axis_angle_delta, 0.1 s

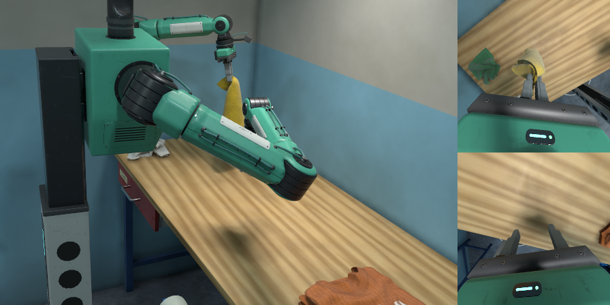R 460 -52 1020, 0 -2 -100, 55 -84 1, 62. L 563 424 1202, 16 -13 -98, -61 -79 0, 7. Base. Camera -225 -1437 1696, 37 85 -37, 93 -37 6

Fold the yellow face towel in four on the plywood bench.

right position: 0.1 0.0 0.0; rotation: 0.97 0.21 -0.10 0.1
left position: 0.1 0.0 0.0; rotation: 0.38 0.20 0.90 0.3; gripper: 0.5
base: -0.7 0.5 3.5
